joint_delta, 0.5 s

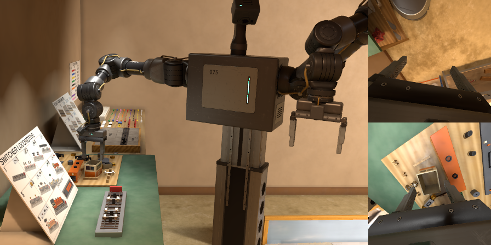R joints 81 102 -107 120 -66 -11 -92, 222 -577 96, 0 0 -100, 30 -95 0, 70. L joints -31 139 31 121 -58 28 156, 439 367 349, 0 0 -100, 0 100 0, 110. Torso joints 813. Base. Camera 1477 489 605, -88 -44 -21, -45 89 4

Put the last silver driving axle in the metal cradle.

R531501480501486499502500 L499499500501501498500500 T501 B500500500
